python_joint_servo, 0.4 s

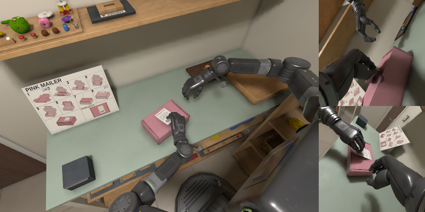R joints 69 55 -74 101 93 -51 -22, 482 -170 984, 4 8 -100, 49 87 9, 24, tips 15 27 124, 21 66 126, 4 66 125, -12 67 122, -28 69 109. L joints 54 31 -97 110 138 53 -105, 467 -26 925, 77 -17 -61, -38 65 -65, 0, tips 15 -42 123, 20 -50 125, 4 -53 125, -12 -54 121, -27 -49 110. Torso joints 354. Base. Camera 156 289 1640, 48 -35 -80, -64 -77 -4
right.servo_j([1.207, 0.957, -1.284, 1.757, 1.615, -0.887, -0.379])
right.gripper.move(0.024)
right.move_thumb(0.015, 0.027, 0.124)
right.move_index(0.021, 0.066, 0.126)
right.move_middle(0.004, 0.066, 0.125)
right.move_ring(-0.012, 0.067, 0.122)
right.move_little(-0.028, 0.069, 0.109)
left.servo_j([0.938, 0.545, -1.696, 1.915, 2.417, 0.921, -1.836])
left.gripper.move(0.000)
left.move_thumb(0.015, -0.042, 0.123)
left.move_index(0.020, -0.050, 0.125)
left.move_middle(0.004, -0.053, 0.125)
left.move_ring(-0.012, -0.054, 0.121)
left.move_little(-0.027, -0.049, 0.110)
torso.move(0.354)
base.move(0.000, 0.000, 0.000)

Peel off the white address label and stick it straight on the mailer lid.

right.servo_j([1.235, 0.798, -1.270, 1.565, 1.724, -1.000, -0.588])
right.move_thumb(0.015, 0.028, 0.125)
right.move_middle(0.004, 0.066, 0.126)
left.servo_j([0.949, 0.552, -1.696, 1.914, 2.431, 0.897, -1.832])
left.move_thumb(0.019, -0.052, 0.120)
left.move_index(0.020, -0.037, 0.119)
left.move_middle(0.004, -0.046, 0.123)
left.move_ring(-0.012, -0.053, 0.121)
